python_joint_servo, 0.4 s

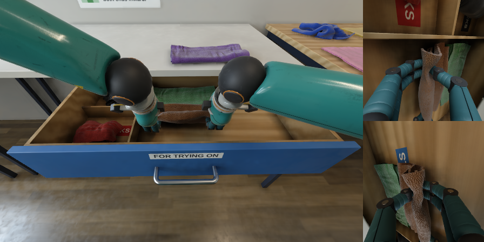R joints 44 27 -56 88 19 -72 -117, 516 -96 722, 50 0 -87, -87 1 -50, 5, tips 0 -21 146, 12 1 145, -12 2 146. L joints 77 31 -105 88 -142 54 101, 512 84 721, 50 0 -87, 87 -1 50, 7, tips 0 17 146, 12 -7 146, -12 -7 145. Torso joints 489. Base. Head 0 46. Camera 189 0 1048, 70 0 -72, 0 -100 0
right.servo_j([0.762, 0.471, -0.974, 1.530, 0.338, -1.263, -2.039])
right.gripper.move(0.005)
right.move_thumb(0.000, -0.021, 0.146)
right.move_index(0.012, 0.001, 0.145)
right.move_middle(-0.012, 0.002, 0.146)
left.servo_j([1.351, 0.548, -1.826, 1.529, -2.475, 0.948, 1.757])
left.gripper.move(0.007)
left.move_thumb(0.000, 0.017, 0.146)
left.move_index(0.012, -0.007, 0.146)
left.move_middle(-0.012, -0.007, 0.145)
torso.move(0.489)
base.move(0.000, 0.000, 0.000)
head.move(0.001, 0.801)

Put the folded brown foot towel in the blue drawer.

right.servo_j([0.759, 0.472, -0.973, 1.526, 0.358, -1.261, -2.050])
right.gripper.move(0.000)
right.move_thumb(0.000, 0.005, 0.134)
right.move_index(0.012, -0.013, 0.136)
right.move_middle(-0.012, -0.016, 0.136)
left.servo_j([1.346, 0.546, -1.826, 1.527, -2.460, 0.945, 1.748])
left.gripper.move(0.000)
left.move_thumb(0.000, -0.009, 0.133)
left.move_index(0.012, 0.012, 0.137)
left.move_middle(-0.012, 0.009, 0.137)
head.move(0.001, 0.800)
